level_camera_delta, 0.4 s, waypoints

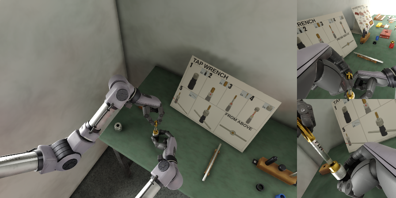R 24 946 398, -64 40 66, 71 -1 70, 22, tips 16 27 124, 22 63 125, 5 64 125, -12 43 56, -28 41 51. L 18 815 405, 19 85 -49, -95 4 -31, 6, tips 15 -35 124, 21 -57 126, 5 -55 125, -12 -42 56, -28 -39 52. Base. Camera 1011, -1 84 54, 100 2 0

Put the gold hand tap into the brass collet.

R497509496498499500485t503539482i498479492m500480490r500500500l500500500 L500512500500499501494t502486496i499510496m500506497r500500500l500501500 B500500500
